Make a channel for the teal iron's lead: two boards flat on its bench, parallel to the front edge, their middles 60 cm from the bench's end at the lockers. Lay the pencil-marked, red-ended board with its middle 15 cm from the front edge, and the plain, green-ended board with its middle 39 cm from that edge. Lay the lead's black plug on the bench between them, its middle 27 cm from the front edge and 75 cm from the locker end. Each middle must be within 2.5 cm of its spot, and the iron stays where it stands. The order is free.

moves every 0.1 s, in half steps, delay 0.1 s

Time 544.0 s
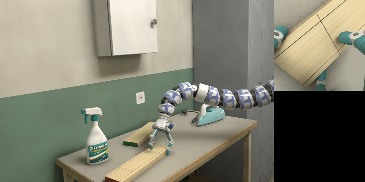C509 R517620538467585460406473519089t500439646i537521646m455530646e606568562

R601502579507506493500i502501500
R602502581508506491500i502501500m503493500
R601502579508506491500t500504501
R581500565i501501500
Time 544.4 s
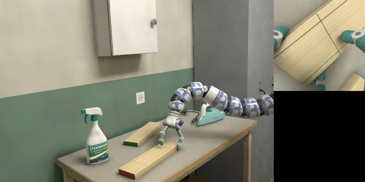C509 R532620550468588464406475521092t500439646i540523646m454530646e617577567

R562504549503502493500
R544502535503502494500e525510538
R537500528e522506543
R536500525503502496500e524506543
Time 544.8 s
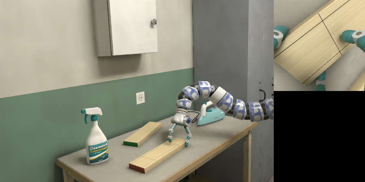C509 R543621559470590467405477522093t500439647i541523646m454530646e624582572

R533500527503502496500e526504544
R544500533503502496500e534500556
R558500546505502495500
R576500558505504495500
